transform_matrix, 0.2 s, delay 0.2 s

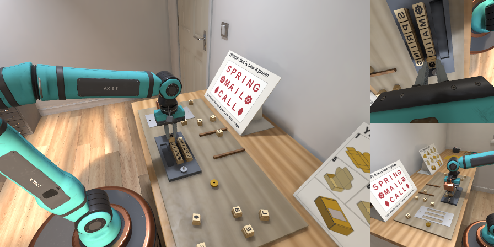R 411 151 894, 0 0 -100, -97 -23 0, 19. Camera 424 -503 1419, 6 81 -58, 100 -9 -2
matrix: 0.233 -0.973 0.000 0.411 -0.973 -0.233 -0.002 0.151 0.002 0.000 -1.000 0.894; gripper: 0.019

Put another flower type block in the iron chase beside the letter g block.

matrix: 0.232 -0.973 0.000 0.411 -0.973 -0.232 -0.001 0.150 0.001 0.000 -1.000 0.876; gripper: 0.013
